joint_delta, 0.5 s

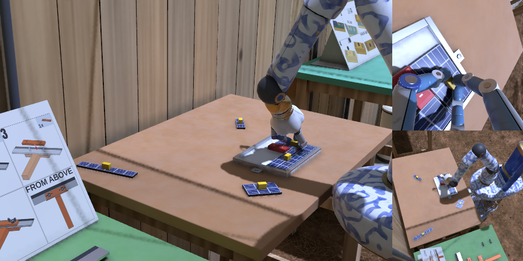R joints 0 31 9 125 114 -54 31, 434 -122 37, 3 -68 -73, -86 -39 33, 9, tips 0 -20 146, 1 0 143, -15 9 146. Torso joints 519. Camera -203 1169 592, 57 -74 -36, -79 -62 2

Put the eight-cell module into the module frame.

R500499500502500501501514t500492500i508505501m494503500
